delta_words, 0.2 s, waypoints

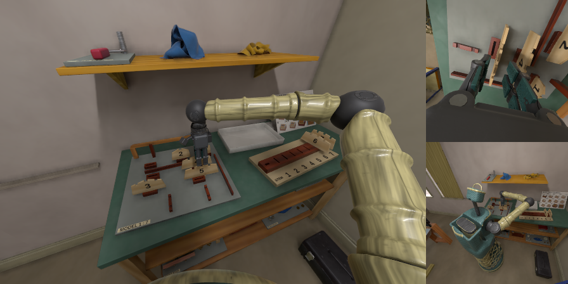R -54 444 488, 1 100 0, -28 1 96, 36. Base. Head 1 36. Camera 1485, 0 58 81, 100 0 0

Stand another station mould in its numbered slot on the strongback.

R left 3 down 13 near 1 tipaway 0 E500500
